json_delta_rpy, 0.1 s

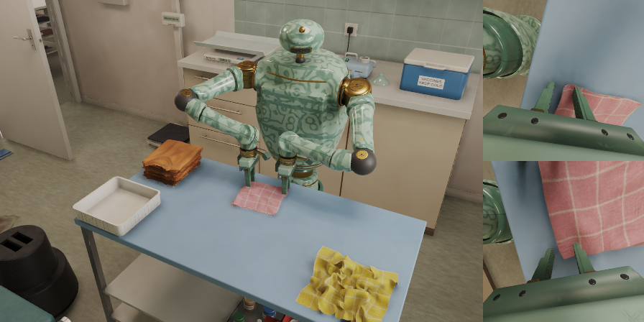R 348 -81 18, 4 8 -100, 99 16 5, 38. L 323 68 14, 5 1 -100, 99 17 5, 36. Base. Camera 1613 611 1001, -74 -43 -52, -49 87 -2

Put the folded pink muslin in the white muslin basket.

{"right": {"position": {"x": 0.1, "y": -0.1, "z": -0.3}}}
